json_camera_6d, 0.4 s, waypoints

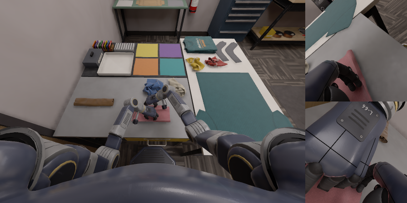R -12 44 841, 0 50 87, -100 -1 0, 33, tips 15 23 124, 23 71 125, 7 71 125, -10 40 66, -22 39 60. L -13 127 792, 0 50 87, -100 0 0, 33, tips 15 -23 124, 24 -71 125, 6 -71 125, -10 -40 66, -21 -39 60. Base. Head 0 60. Camera 1529, 0 -50 -87
{"right": {"position": [-0.012, 0.044, 0.841], "rotation": [-0.008, 0.866, -0.499, -1.000, -0.008, 0.004], "gripper": 0.033, "thumb": [0.015, 0.023, 0.124], "index": [0.023, 0.071, 0.125], "middle": [0.007, 0.071, 0.125], "ring": [-0.010, 0.040, 0.066], "little": [-0.022, 0.039, 0.060]}, "left": {"position": [-0.013, 0.127, 0.792], "rotation": [-0.006, 0.866, -0.500, -1.000, -0.005, 0.004], "gripper": 0.033, "thumb": [0.015, -0.023, 0.124], "index": [0.024, -0.071, 0.125], "middle": [0.006, -0.071, 0.125], "ring": [-0.010, -0.040, 0.066], "little": [-0.021, -0.039, 0.060]}, "base": [0.000, 0.000, 0.000], "head": [0.002, 1.048]}

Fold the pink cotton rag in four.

{"right": {"position": [-0.013, 0.046, 0.843], "rotation": [-0.008, 0.866, -0.499, -1.000, -0.008, 0.004], "gripper": 0.034, "thumb": [0.015, 0.023, 0.124], "index": [0.023, 0.071, 0.125], "middle": [0.006, 0.071, 0.125], "ring": [-0.010, 0.040, 0.066], "little": [-0.021, 0.039, 0.060]}, "left": {"position": [-0.013, 0.129, 0.795], "rotation": [-0.006, 0.866, -0.500, -1.000, -0.005, 0.004], "gripper": 0.033, "thumb": [0.015, -0.023, 0.124], "index": [0.024, -0.072, 0.125], "middle": [0.006, -0.071, 0.125], "ring": [-0.010, -0.040, 0.066], "little": [-0.021, -0.039, 0.060]}, "base": [0.000, 0.000, 0.000], "head": [0.004, 1.047]}
